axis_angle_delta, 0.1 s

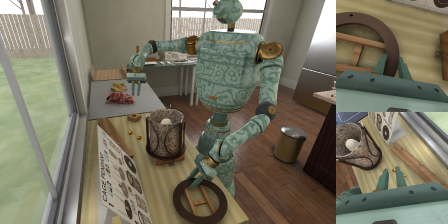R 480 -332 286, 48 41 -78, 64 -77 0, 20. L 600 175 25, 51 -35 -79, -57 -82 0, 32. Base. Camera 1152 499 698, -68 -58 -45, -66 75 2

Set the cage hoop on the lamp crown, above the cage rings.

right position: 0.0 0.0 0.0
left position: 0.0 0.1 3.2; rotation: 0.42 -0.90 -0.08 0.4; gripper: 0.1
base: 0.0 0.0 0.0
